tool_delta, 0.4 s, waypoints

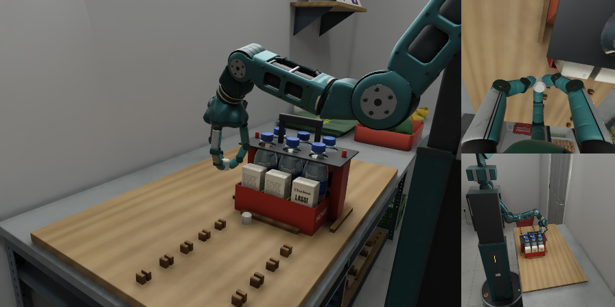R -5 289 779, -1 100 0, 57 1 -82, 13, tips 0 -13 151, 15 9 152, -13 8 151. Base. Camera 434, 1 32 95, 100 -3 0

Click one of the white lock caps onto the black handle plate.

R558552439499500518516t500530479i461477465m535480470 B500500500
